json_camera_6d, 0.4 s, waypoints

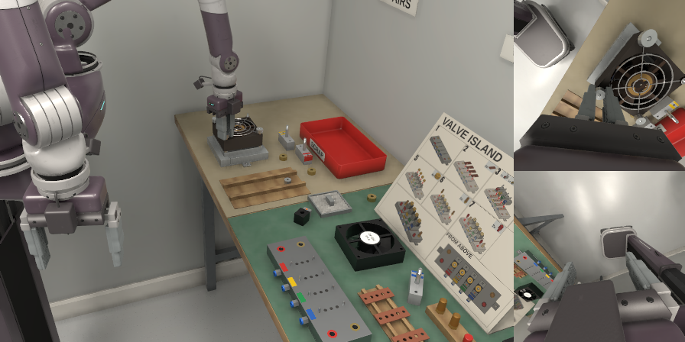R -252 121 718, -2 84 55, -100 2 -7, 94. L -90 -109 1442, -2 83 55, 68 -39 62, 18. Base. Camera 799, 2 -84 -55
{"right": {"position": [-0.252, 0.121, 0.718], "rotation": [0.073, 0.545, -0.835, -0.997, 0.025, -0.071], "gripper": 0.094}, "left": {"position": [-0.090, -0.109, 1.442], "rotation": [-0.729, -0.388, 0.565, 0.685, -0.391, 0.615], "gripper": 0.018}, "base": [0.000, 0.000, 0.000]}

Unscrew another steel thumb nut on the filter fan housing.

{"right": {"position": [-0.252, 0.121, 0.718], "rotation": [0.073, 0.545, -0.835, -0.997, 0.025, -0.071], "gripper": 0.094}, "left": {"position": [-0.090, -0.109, 1.442], "rotation": [-0.980, 0.094, -0.175, -0.198, -0.543, 0.816], "gripper": 0.000}, "base": [0.000, 0.000, 0.000]}
